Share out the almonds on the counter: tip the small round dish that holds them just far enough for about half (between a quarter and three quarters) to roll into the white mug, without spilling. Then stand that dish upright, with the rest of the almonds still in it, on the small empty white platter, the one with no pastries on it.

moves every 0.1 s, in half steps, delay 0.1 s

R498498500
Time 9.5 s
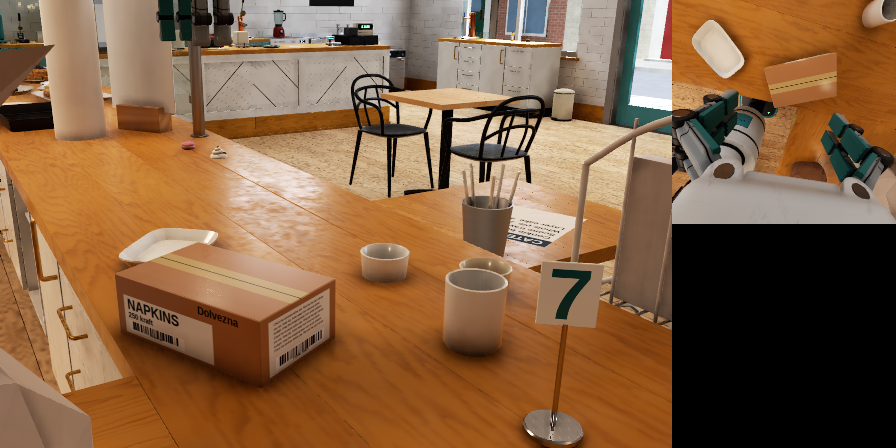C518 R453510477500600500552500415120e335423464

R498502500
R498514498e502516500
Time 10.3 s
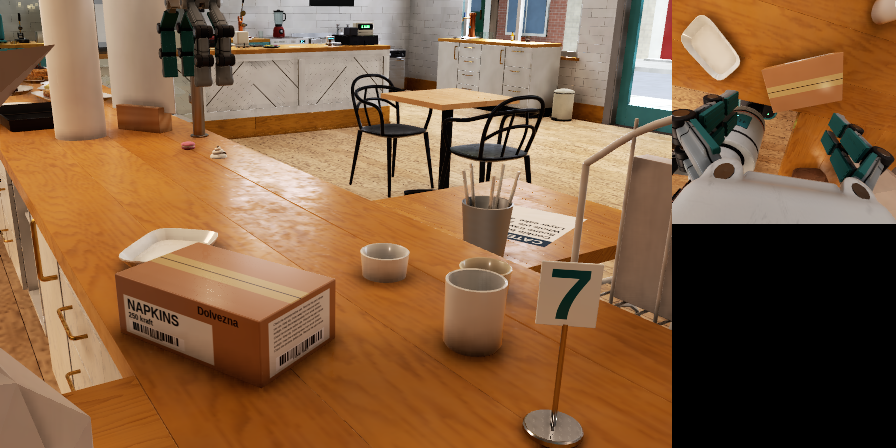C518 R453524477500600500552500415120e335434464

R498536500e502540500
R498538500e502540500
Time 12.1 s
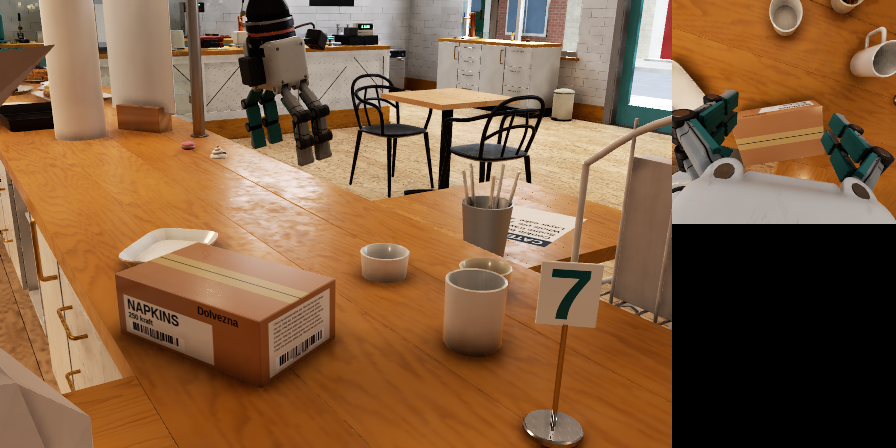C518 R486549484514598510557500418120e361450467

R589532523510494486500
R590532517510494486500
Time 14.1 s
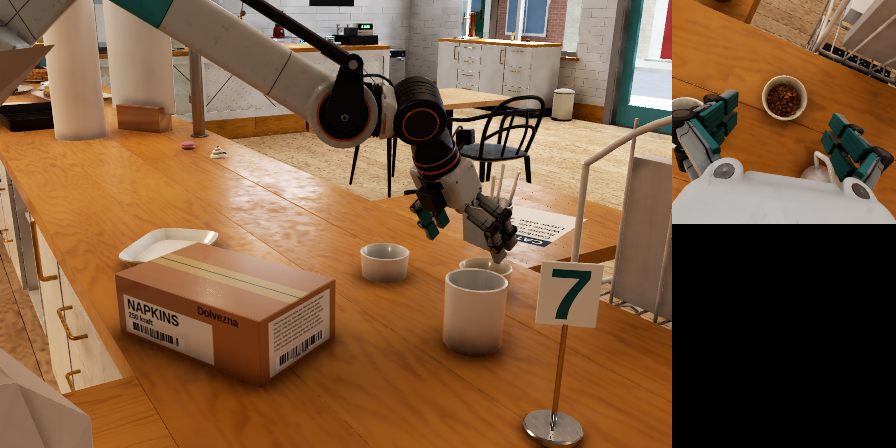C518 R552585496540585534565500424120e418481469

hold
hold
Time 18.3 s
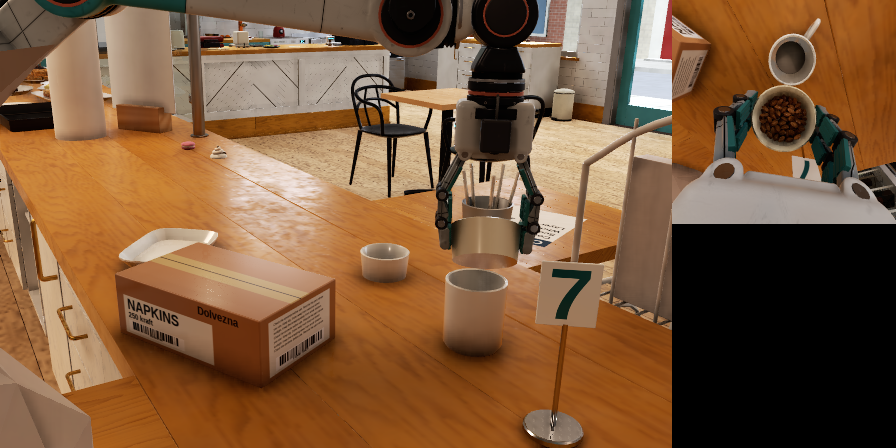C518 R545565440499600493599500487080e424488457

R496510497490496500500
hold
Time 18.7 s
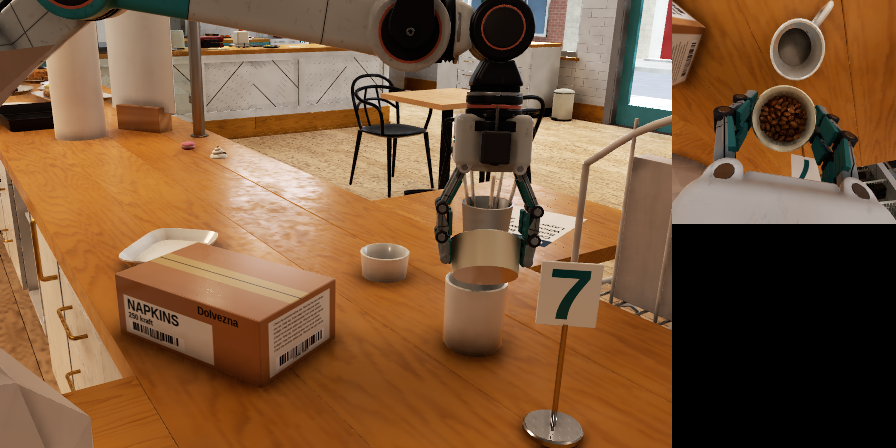C518 R545567439498599487599500490080e425489458

hold
hold
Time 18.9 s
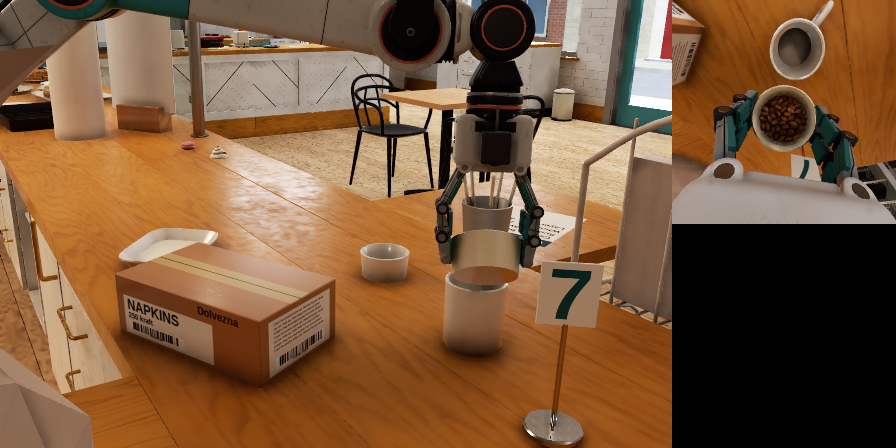C518 R545567439498599487599500490080e425489458

R495496503
hold
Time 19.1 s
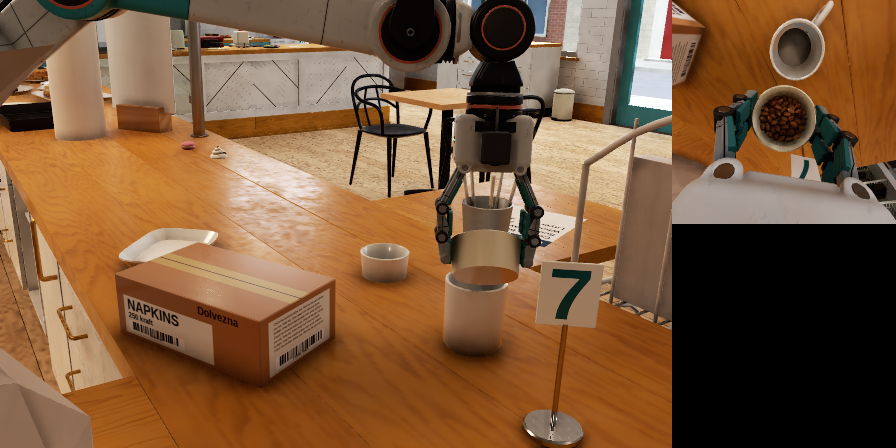C518 R545567439499599487599500490080e425489458

hold
hold
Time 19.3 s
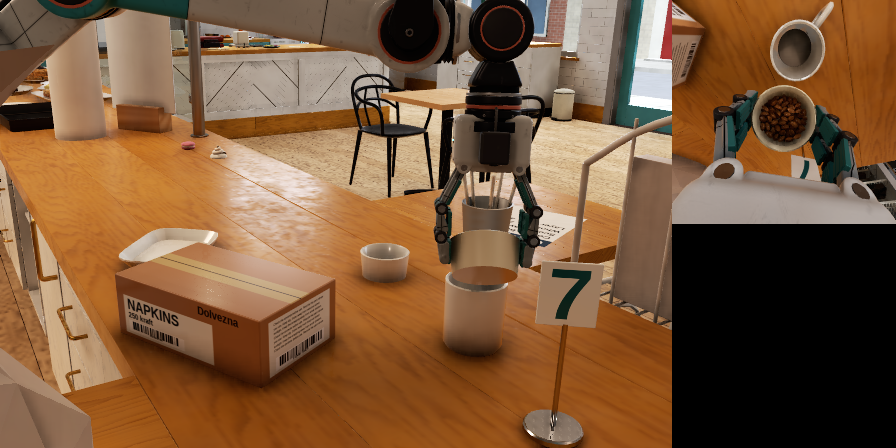C518 R544568439499599487599500490080e425489458

R499498506489500502500
R500500512479502503500
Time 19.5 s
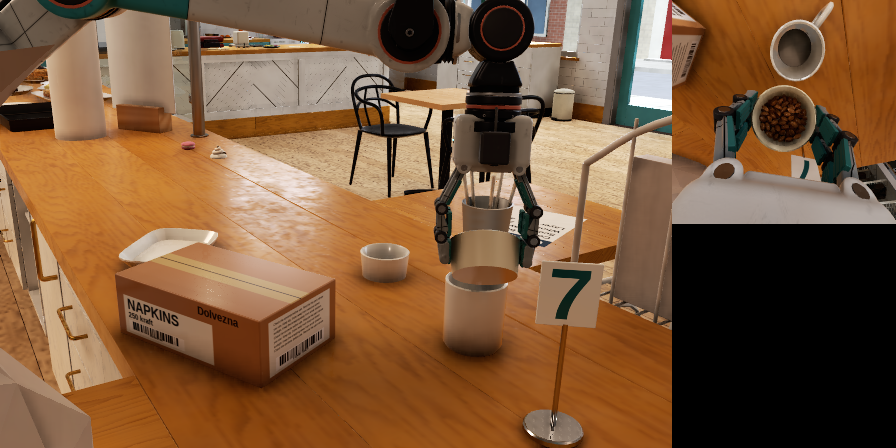C518 R544568439498599486599500490080e425489458

R500504522471500503500
R500506524467500503500
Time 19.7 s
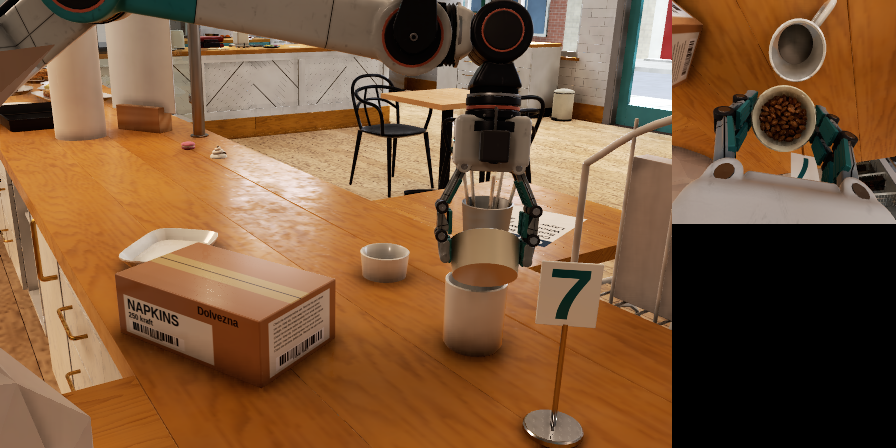C518 R545568441497597477599501489080e426490460

R500508526465500504500
R500506524465500504500
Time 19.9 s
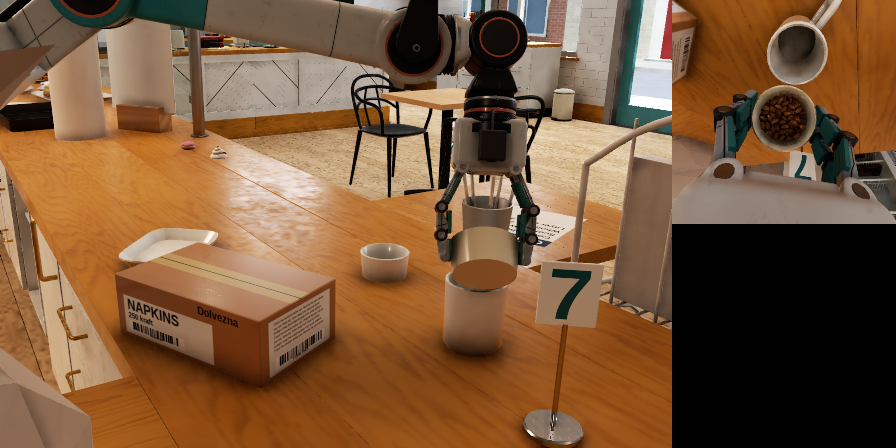C518 R545570444496593464599501489080e427491464

R499504518469500503500
R498500512473500502500
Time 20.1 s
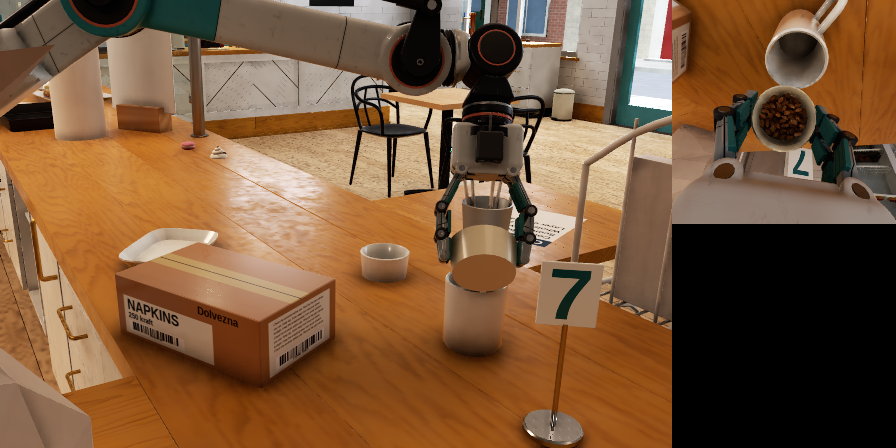C518 R546571446494588453599501489080e429494469

R496498510475500502500
R498498510477500502500
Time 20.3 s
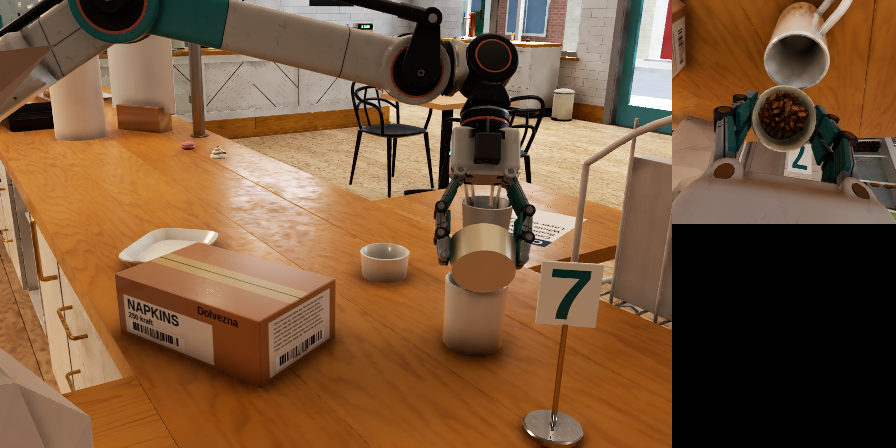C518 R546571447493583444599500489080e430496471

R499498508477500502500
R499498508477500502500
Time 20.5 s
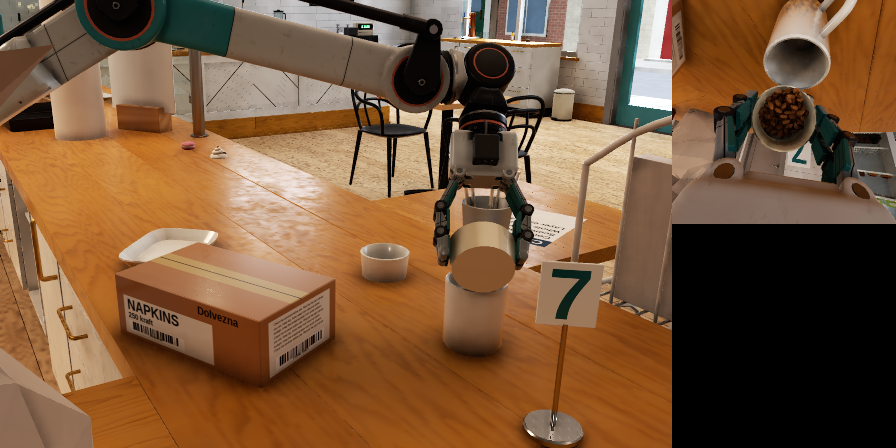C518 R546571448493578438599500489080e431498474

R496498510477500502500
R496498510477500502500
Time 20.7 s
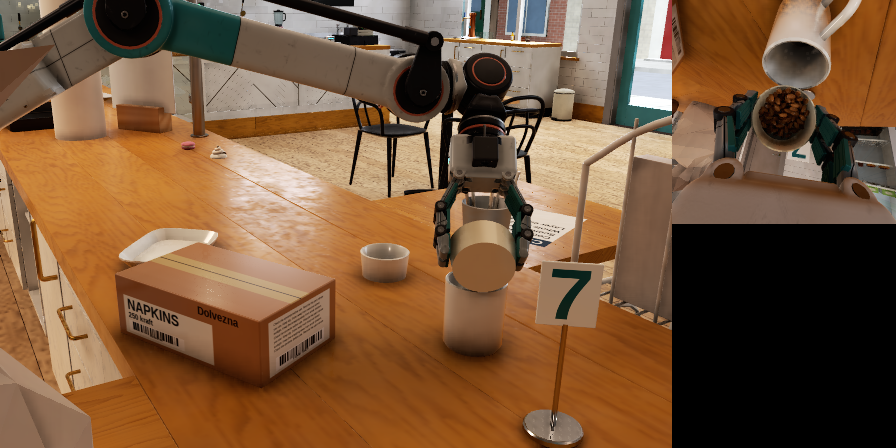C518 R546572449492572431599500489080e432501476

R498498510477500502500
R499498508477500502500
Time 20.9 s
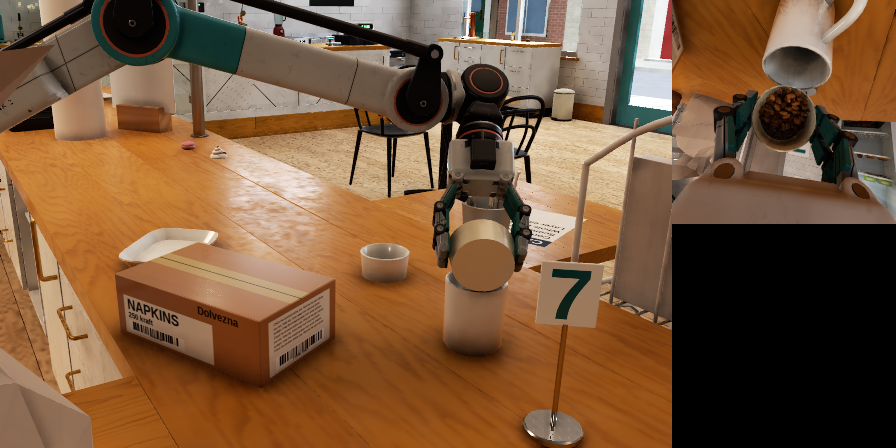C518 R546572450491566425599500489080e433503478

R499498508477500502500
R496496510477500502500
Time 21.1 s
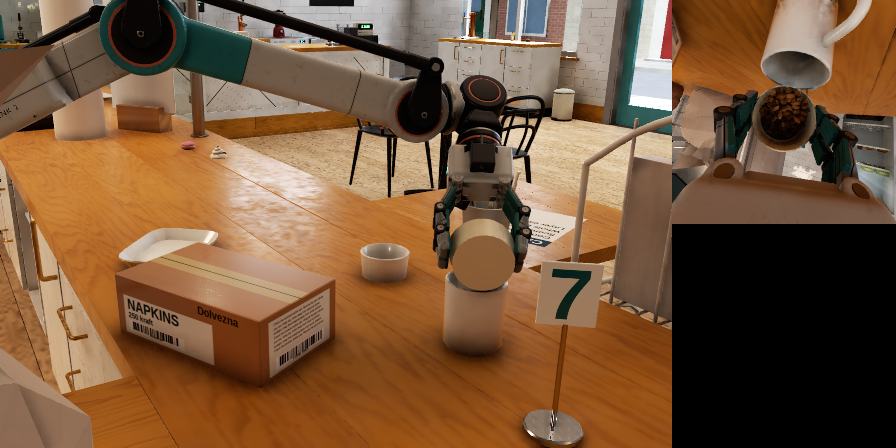C518 R546572451491559420599500489080e435506480

R496496510477500502500
R497496508479500503500
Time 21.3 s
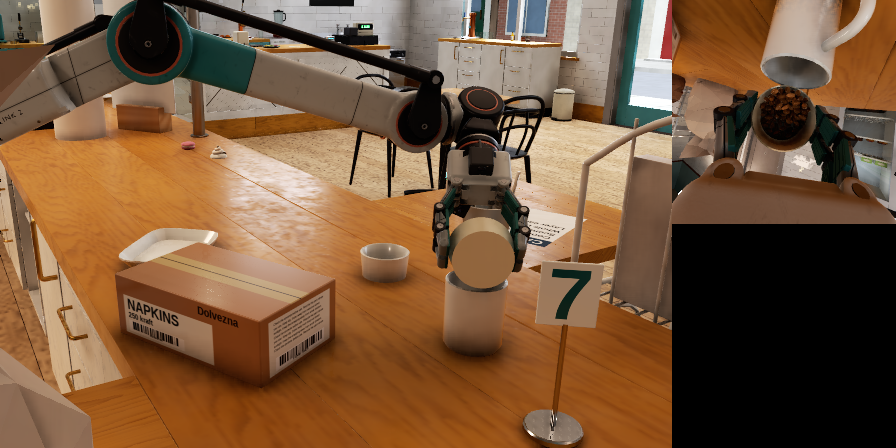C518 R546572452490552415599500489080e436509482

R499494506486500502500
hold
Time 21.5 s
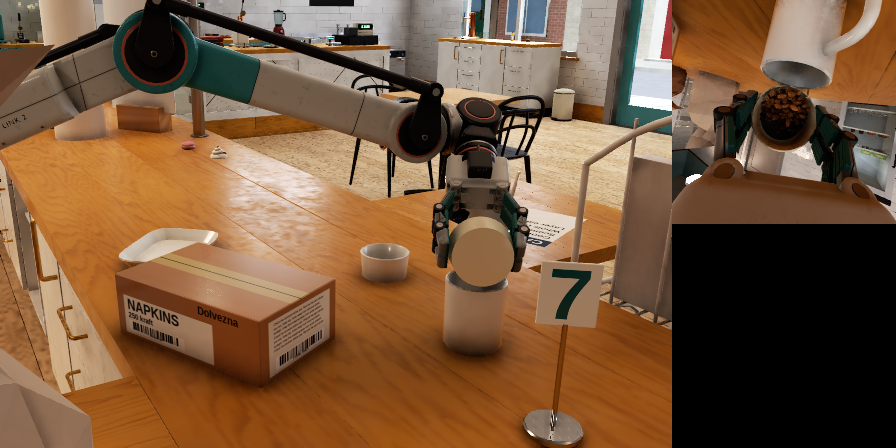C518 R546572452490545411599501489080e437513484

hold
R496496499
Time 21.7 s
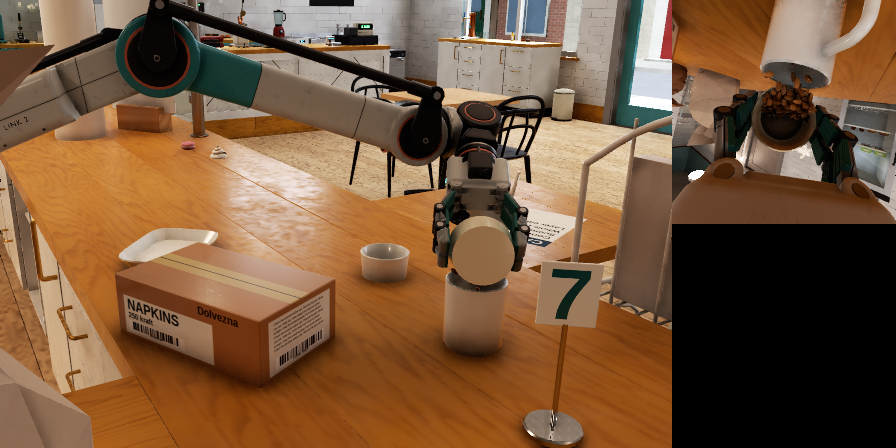C518 R546572453490544411599501489080e437514484

hold
hold
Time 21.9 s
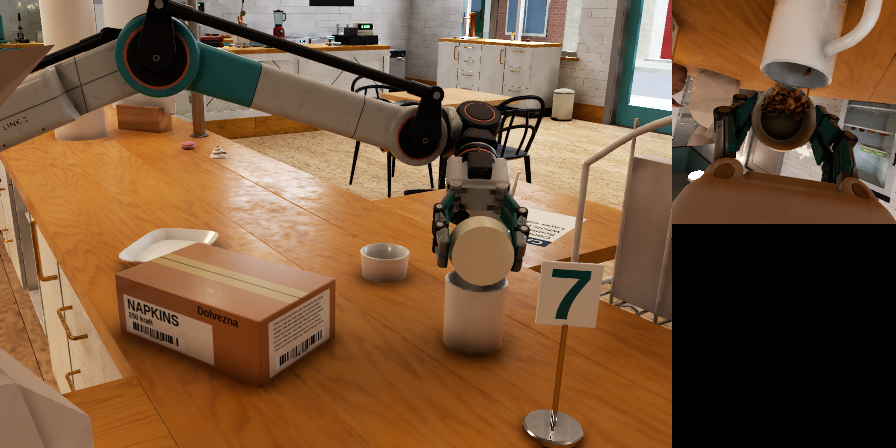C518 R546572452490544411599501489080e437514484

hold
R496496497
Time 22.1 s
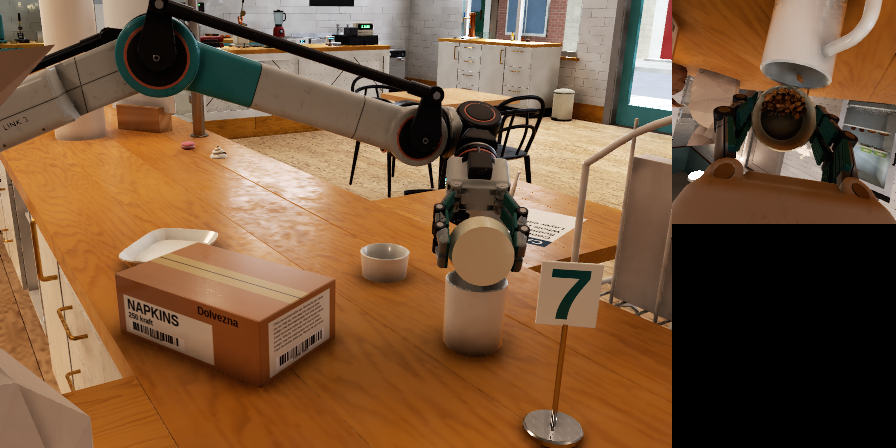C518 R546572452490544411599501489080e437514484

hold
hold
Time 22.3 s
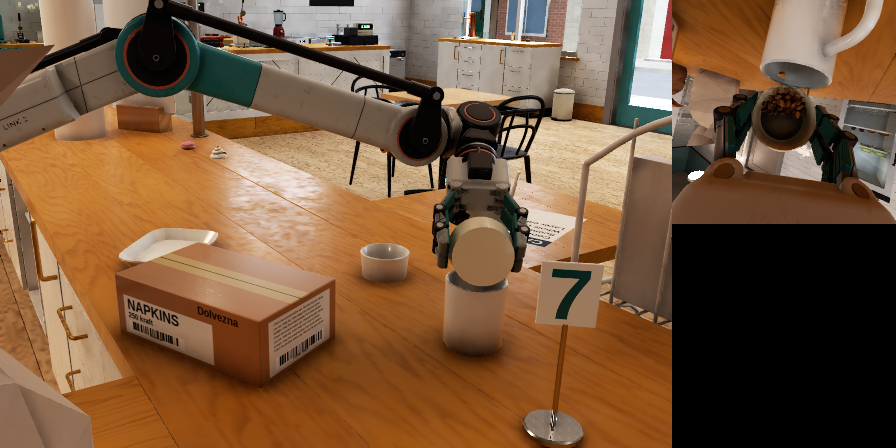C518 R546572452490544411599501489080e437514484

R498494502
hold
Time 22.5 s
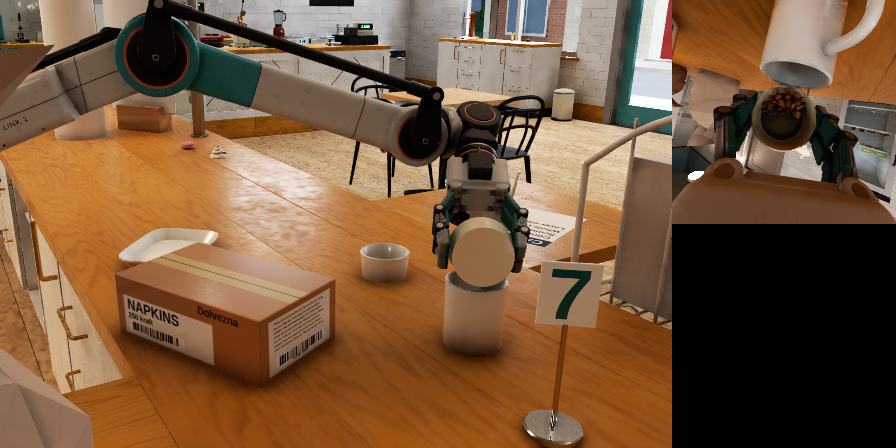C518 R546572452490544411599501489080e437514484

hold
R496496501
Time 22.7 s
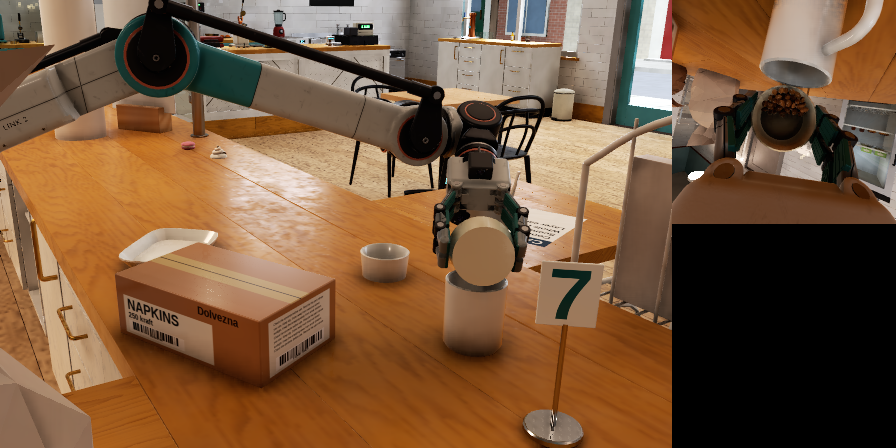C518 R546572452490544411599501489080e437514484

hold
hold
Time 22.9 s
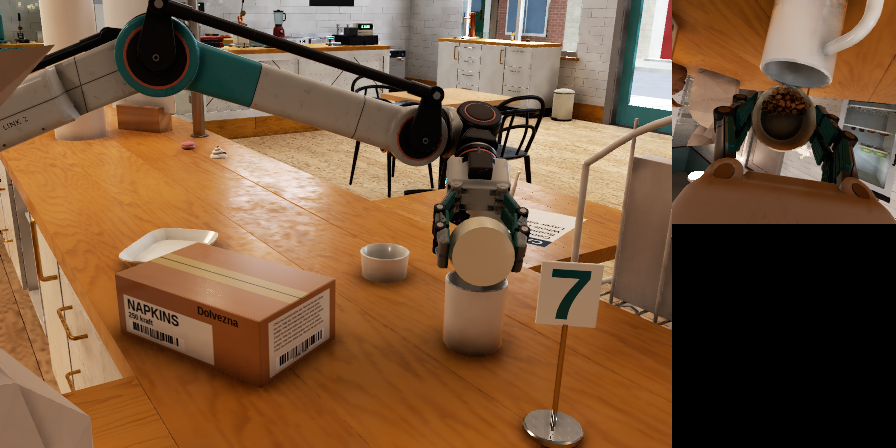C518 R546572452490544411599501489080e437514484

hold
hold
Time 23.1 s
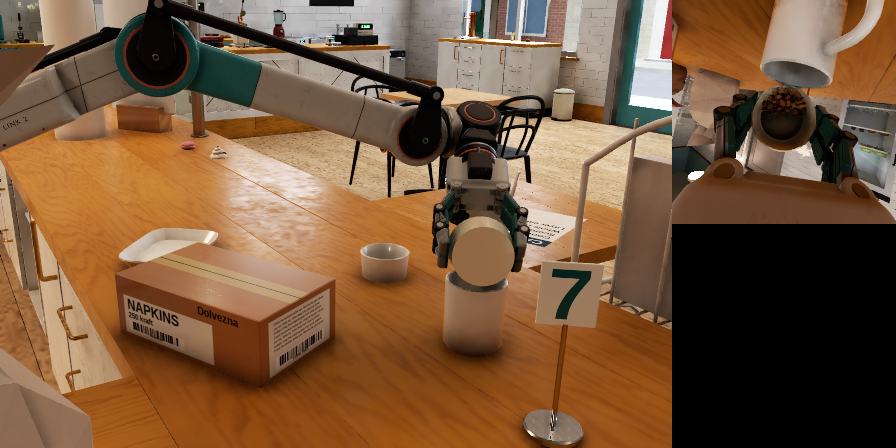C518 R546572452490544411599501489080e437514484

hold
hold
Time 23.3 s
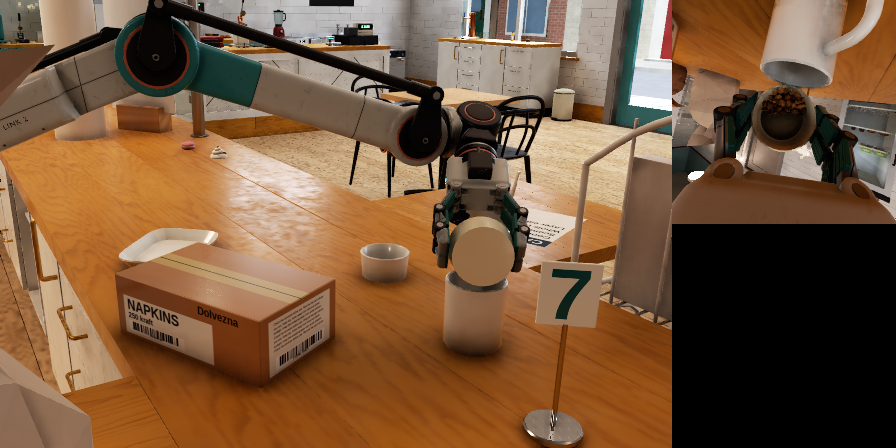C518 R546572452490544411599501489080e437514484

hold
R498496500502500498500
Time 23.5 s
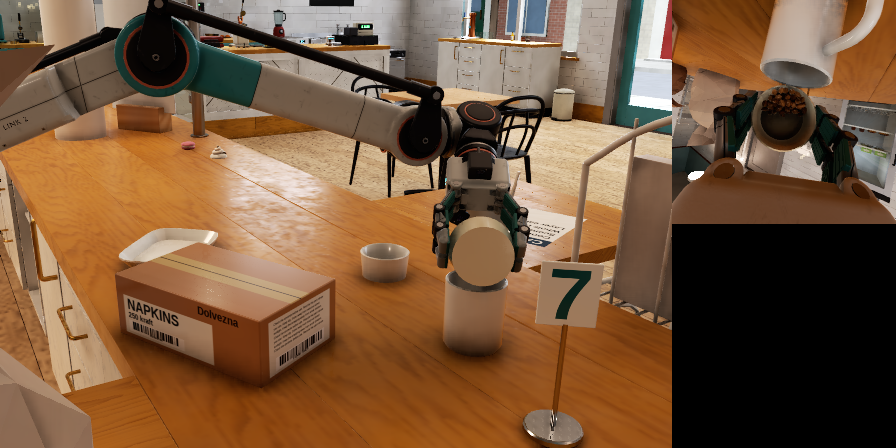C518 R546572452490544411599501489080e437514484

R496494497512500498500
R495494495523500498500
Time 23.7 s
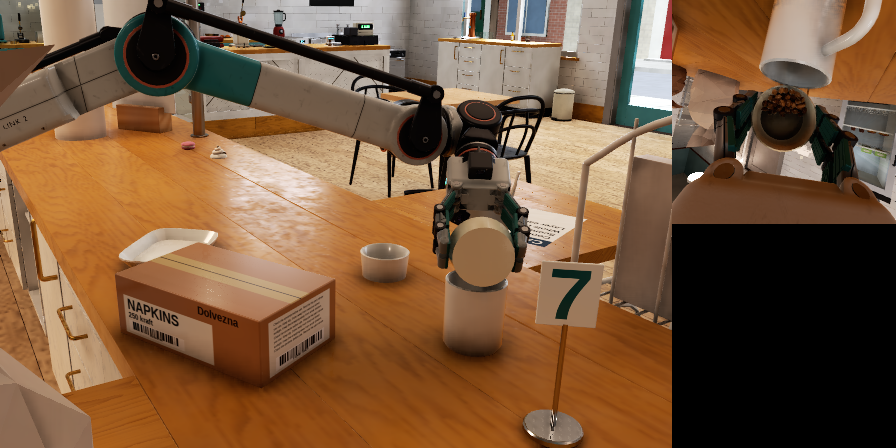C518 R546572452490546412599500489080e437513484

R495494491531500495500
R496492489535500496500
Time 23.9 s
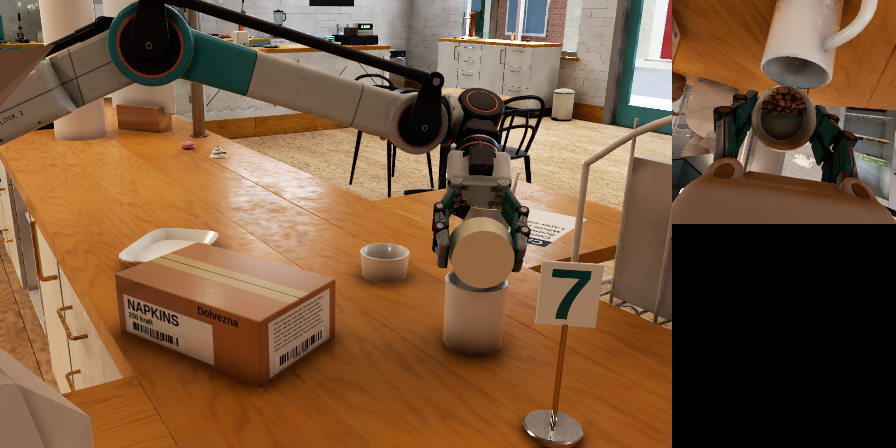C518 R546572451490555417599500489080e436510483

R496492487537500496500
R496492489537500496500
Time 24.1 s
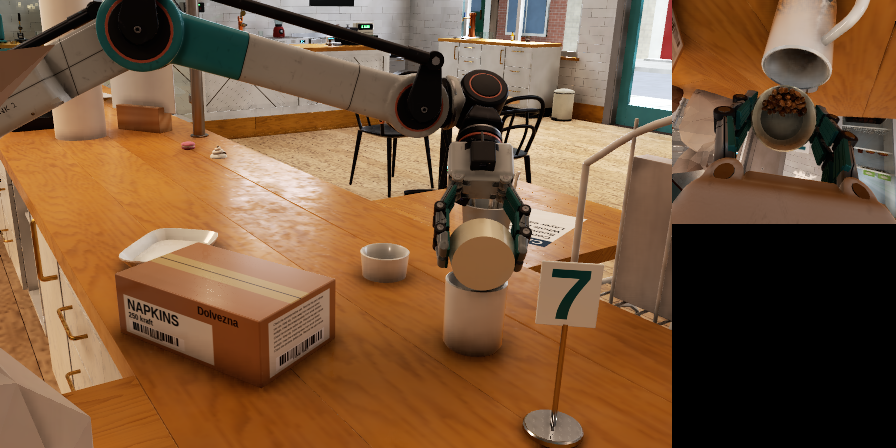C518 R546572450491566426599501489080e434505479

R496490487537500494500
R496490487537500494500
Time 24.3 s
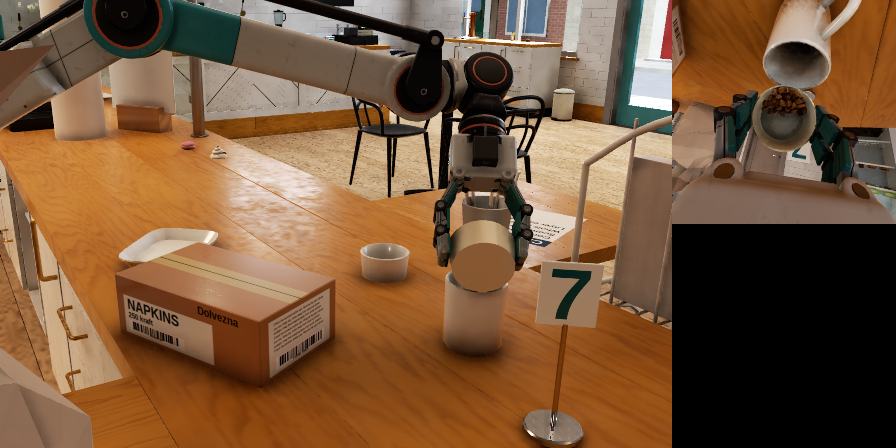C518 R546572449492576436599501489080e432501476

R494488485537500496500
R495486483537500496500
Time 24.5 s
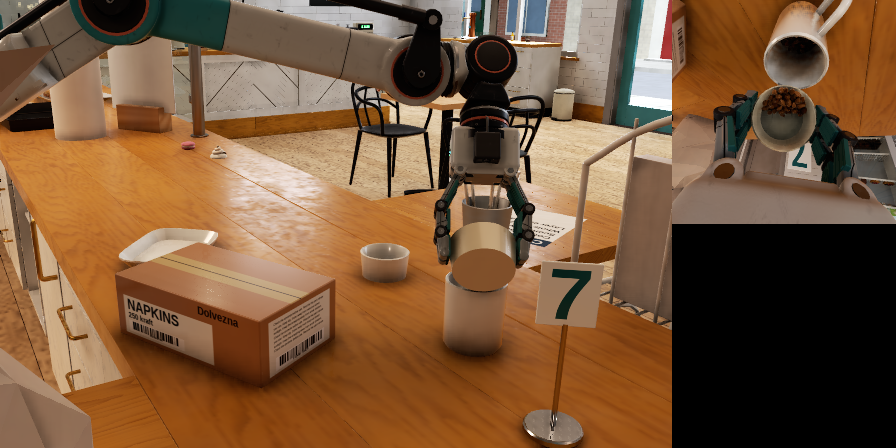C518 R546571447494585447599500489080e430496472

R493484479537500496500
R494484473537500494500
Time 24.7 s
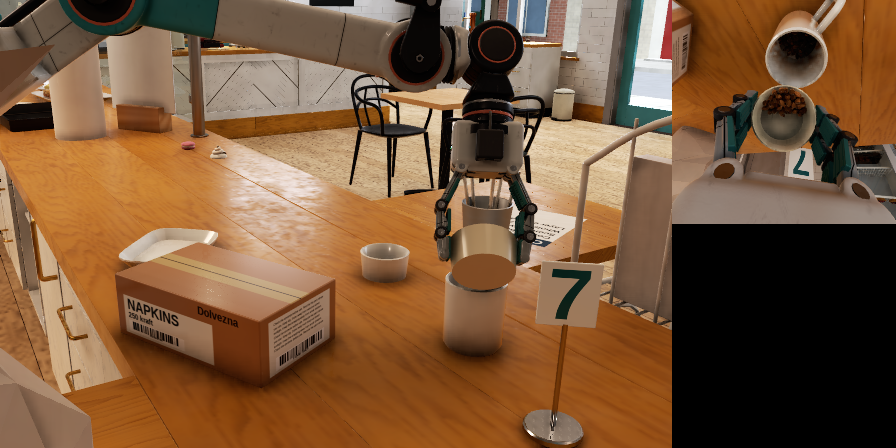C518 R545570445495592460599501489080e428493468

R493484470537500494500
R487482478537498496500
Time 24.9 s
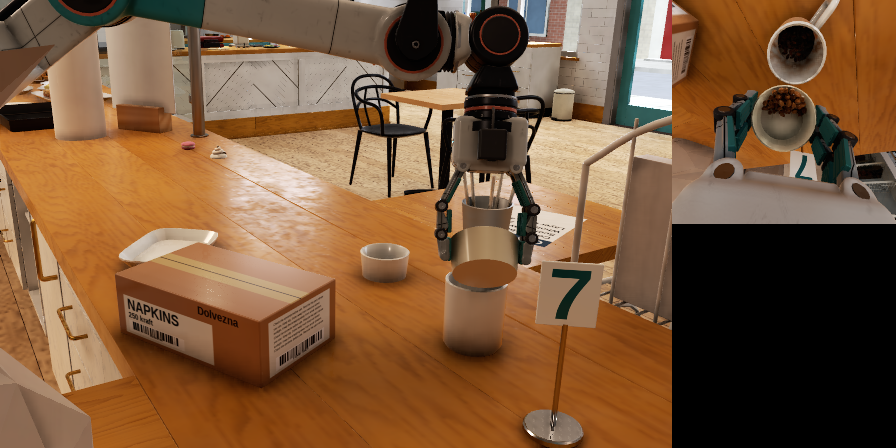C518 R545568442497596474599500489080e427491463

R463484516531492497500
R436486556521488497500
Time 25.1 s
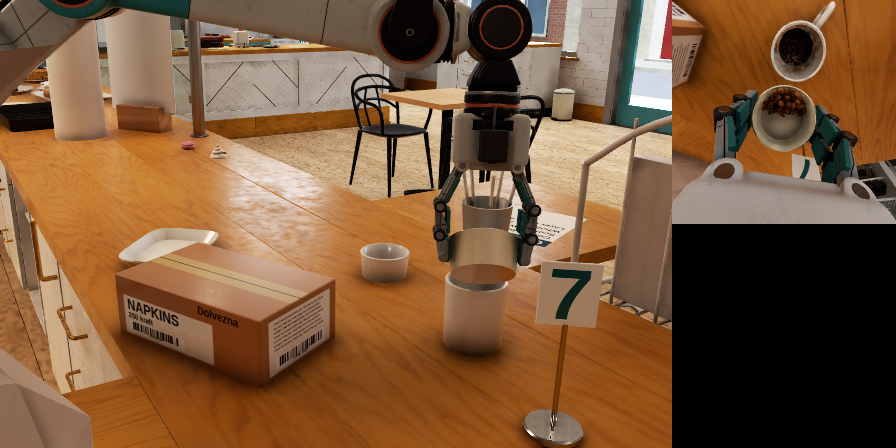C518 R543567440498599487599500490080e425488459

R422484580514486498500
R424484583512484502500
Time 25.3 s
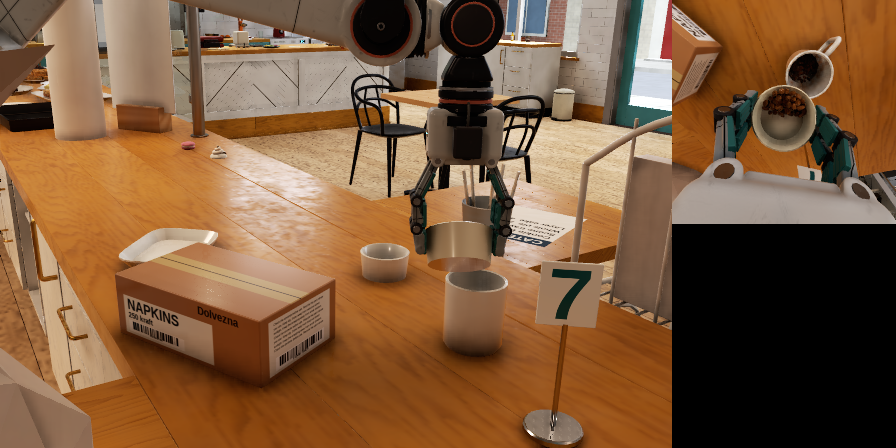C518 R535566448500600494600499495080e418481459

R428488579512484502500
R428490579512486502500
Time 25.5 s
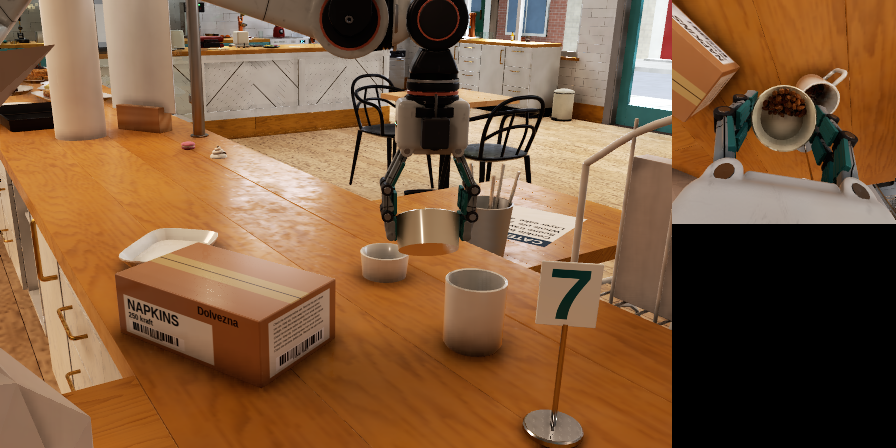C518 R527565458501600498600500502080e411474462

R426490579512484502500
R426492581512484504500
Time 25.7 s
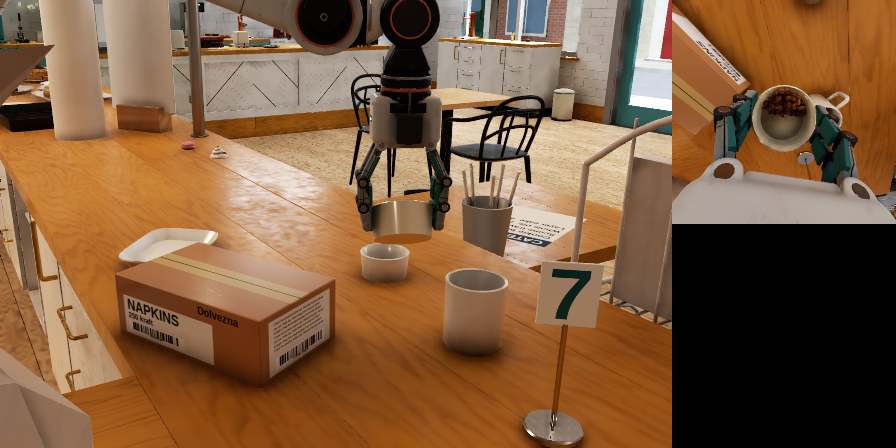C518 R519564466500600503600499507080e405468464

R426494581512484504500
R426496579512484504500
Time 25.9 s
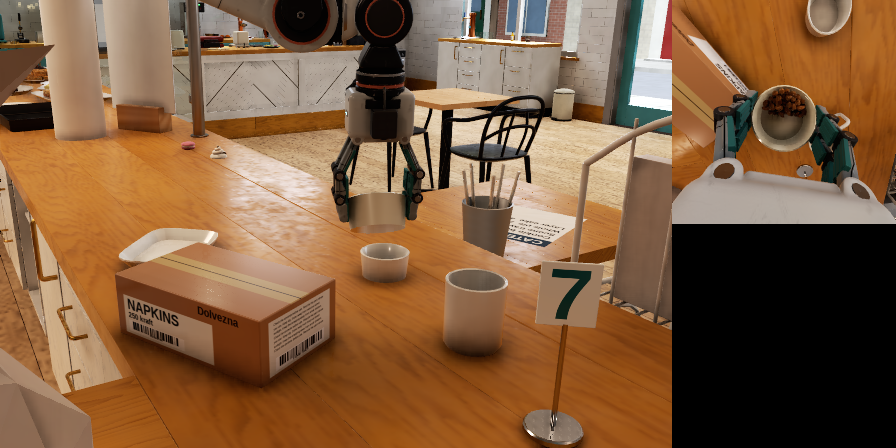C518 R511564476499600507599500513080e399464466

R423498576513484504500
R421502576513484504500
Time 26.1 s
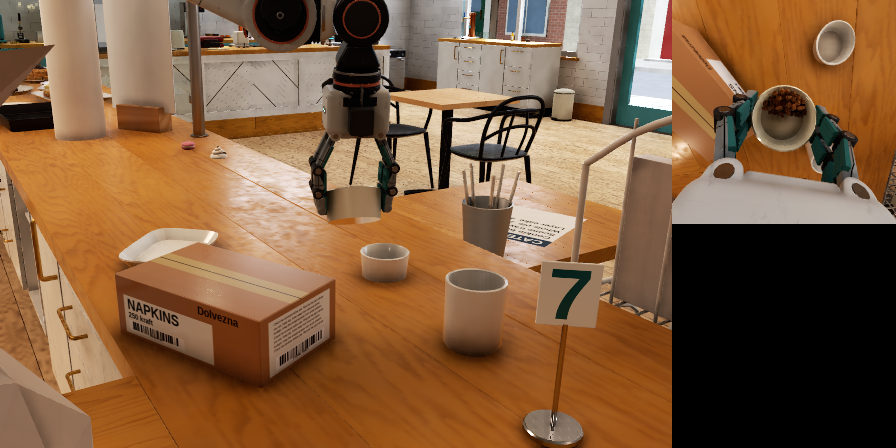C518 R503564484498599511598500519080e393461468

R419506574515482505500
R418508570515482505500
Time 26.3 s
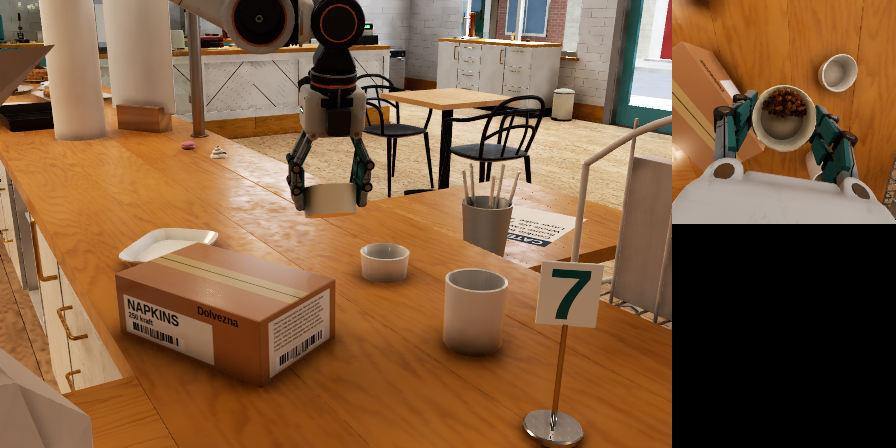C518 R494565493496599516597500526080e388459470

R416512565515484507500
R412518565515484507500
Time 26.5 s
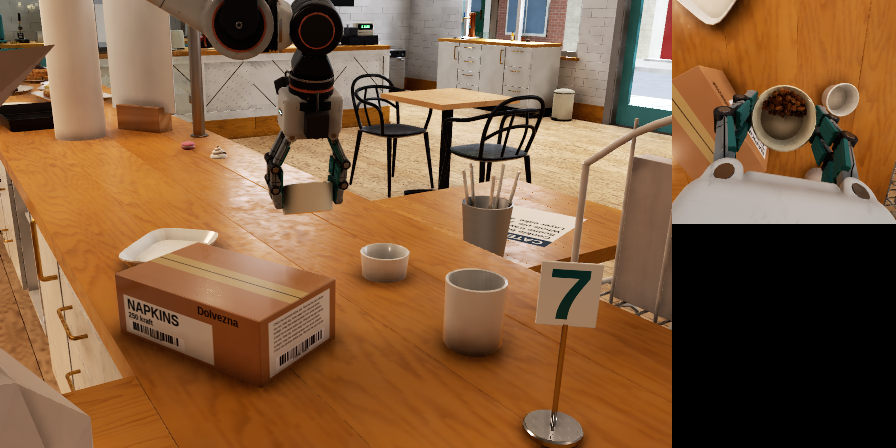C518 R485566500493597521595500532080e383456471

R413522561515482507500
R412522556513482506500
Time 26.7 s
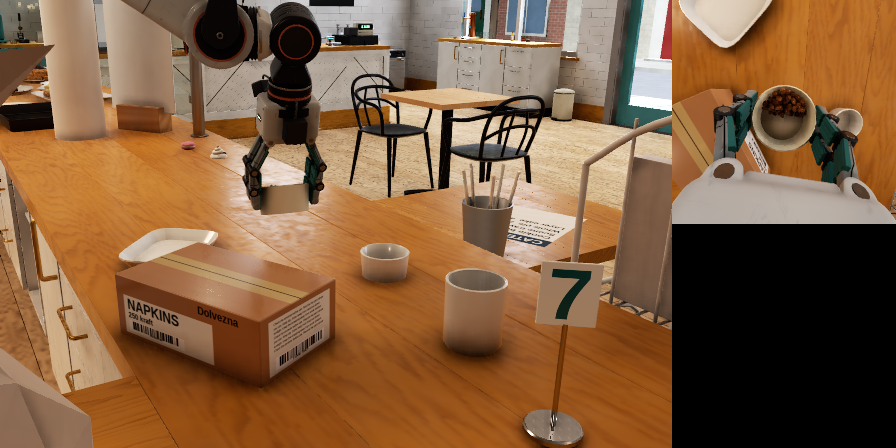C518 R476569508489596526593500538080e380455471

R410526554513482508500
R410528552513482508500
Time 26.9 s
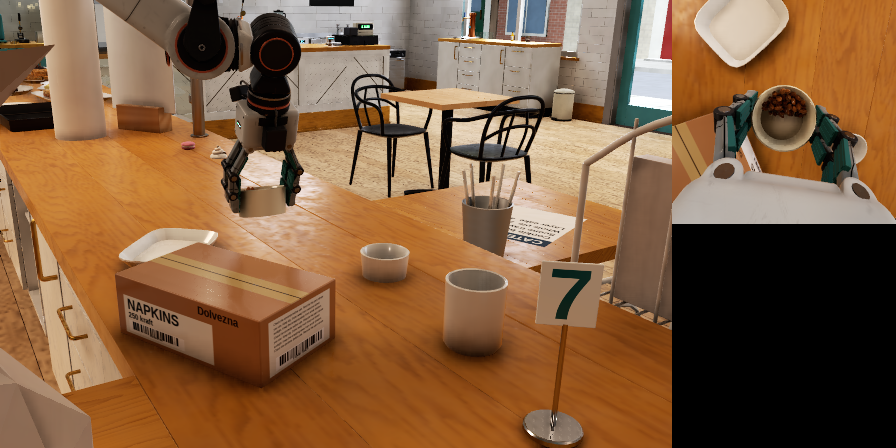C518 R466572514485594530590500544080e376454472

R411528550513484508500
R409530548513484508500
